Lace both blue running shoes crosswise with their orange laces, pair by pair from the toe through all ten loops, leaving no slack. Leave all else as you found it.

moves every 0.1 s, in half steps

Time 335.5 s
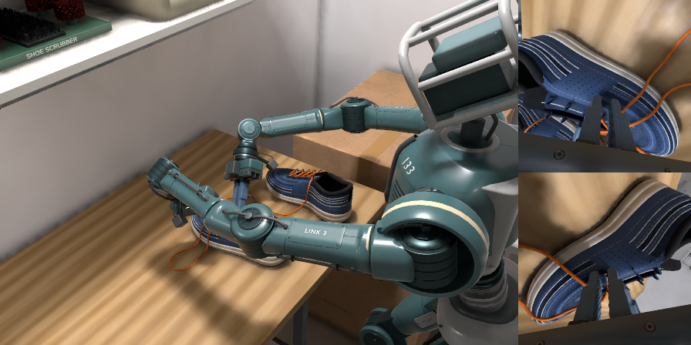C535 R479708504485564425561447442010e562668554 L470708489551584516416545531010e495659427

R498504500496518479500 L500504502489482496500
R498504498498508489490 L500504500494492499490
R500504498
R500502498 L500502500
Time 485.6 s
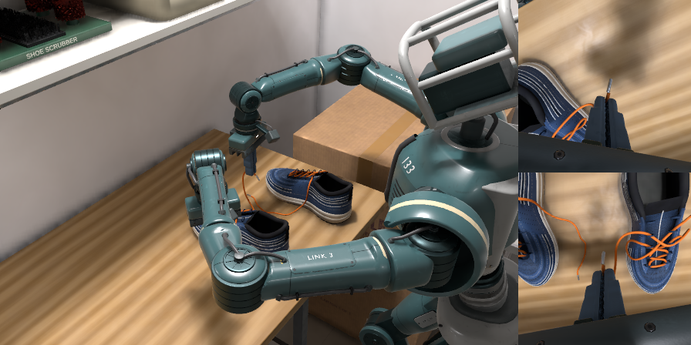C535 R486686514501600499445500417002e554628547 L471693458501600505403502475002e489644382

R431500475502560502500e454504430 L465476514525536498500
R458512454502556502500e462502440 L477484514533530496500
R483520438502548502500 L483488517540528493500
R505528430502538500500 L488490518544524494500
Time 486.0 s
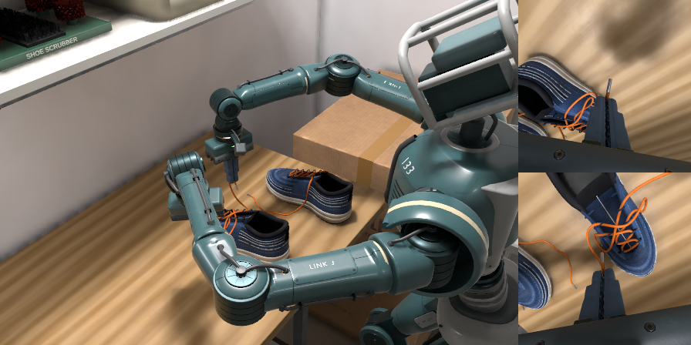C535 R477687505500600500416500446002e546629534 L465689461508596527400508501002e490647378

R517532432502530500500 L490492519544522492500
R517532450500518500500 L490492519544522492500
R511528474 L493492517542522492500e507524483
R505518493 L496496511527514495500e504512491
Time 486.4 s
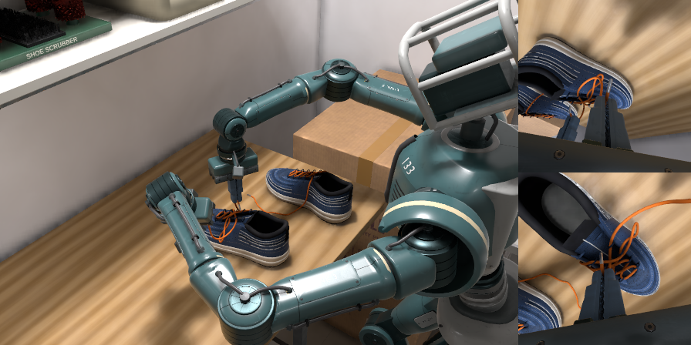C535 R480694495501600500409501458002e544631532 L463687465520582554403511520002e492653372

R500506498 Le503506494
L500500500
hold
hold
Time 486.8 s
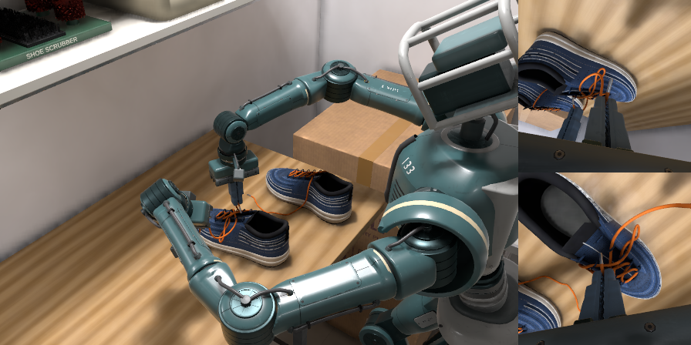C535 R480695494501600500409501458002e544632532 L462687466522579557403510522002e492654372

hold
hold
R499506496487502495500
R498514491472502489500
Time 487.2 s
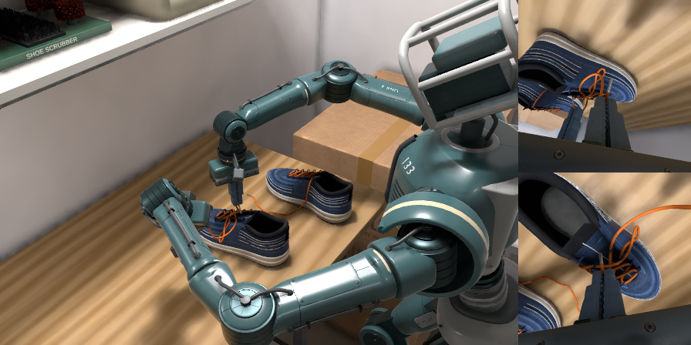C535 R480695494502600496409500459002e544633532 L463687465522579557403510522002e492654372

R498518491464500483500
R498514491466498486500
R499508492479500492500
hold
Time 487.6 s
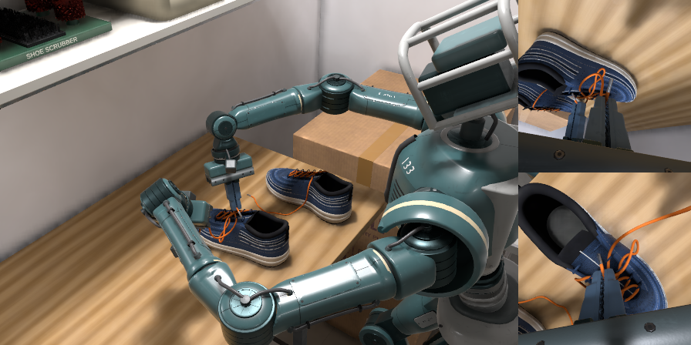C535 R479698492511596474409500459002e543641533 L462687466522579557403510522002e492654372

hold
hold
hold
hold
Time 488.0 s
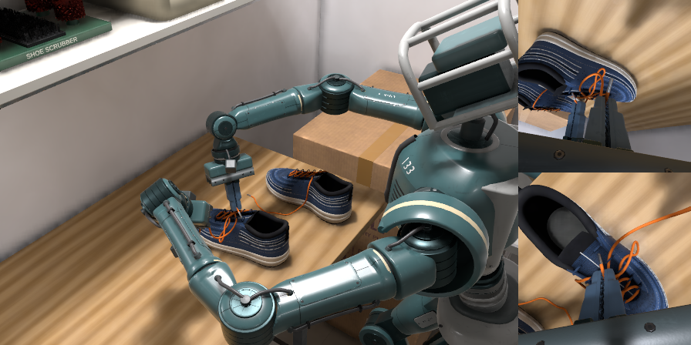C535 R479698492511596474409500459002e543641533 L462687466522579557403510522002e492654372

R504502501498510498500
R506504499495520495500
R509504496496516497500
R509502494e508492512
